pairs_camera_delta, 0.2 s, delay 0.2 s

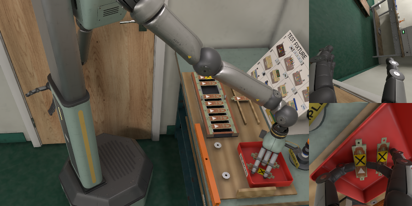R 445 228 1259, -10 78 62, -51 49 -70, 23, tips 0 -21 129, 23 78 145, 0 20 131, -23 88 141. L -598 1 1643, -66 75 -10, -61 -60 -52, 126, tips 0 76 145, 23 -74 147, 0 -74 147, -23 -74 147. Base. Camera 1845, 3 -70 -71

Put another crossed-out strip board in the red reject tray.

R: position x=+1 y=-24 z=-18 rotation rx=+2.4 ry=+0.6 rz=-1.5 grip=+8 thumb thumb_x=+0 thumb_y=-6 thumb_z=+0 index index_x=+0 index_y=+12 index_z=-6 middle middle_x=+0 middle_y=+5 middle_z=-1 ring ring_x=+0 ring_y=+7 ring_z=-5 | L: position x=+0 y=+0 z=+0 rotation rx=+0.0 ry=+0.0 rz=+0.0 | base forward=+0 left=+0 turn_left=+0.0
